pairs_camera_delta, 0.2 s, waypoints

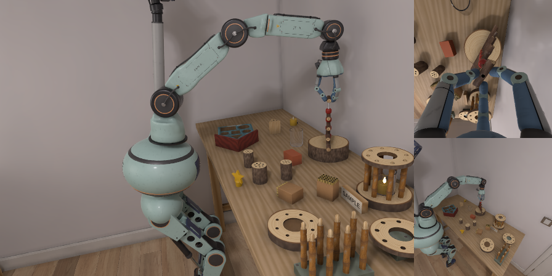R 482 -159 1191, 13 92 36, 93 1 -36, 22, tips 0 -16 147, 18 11 147, -17 11 146. Base. Camera 584, -12 -93 -35

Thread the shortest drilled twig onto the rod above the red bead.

position x=+0 y=+3 z=+1 grip=-15 thumb thumb_x=+0 thumb_y=+16 thumb_z=-8 index index_x=-6 index_y=-11 index_z=-4 middle middle_x=+4 middle_y=-10 middle_z=-4 | base forward=+0 left=+0 turn_left=+0.0
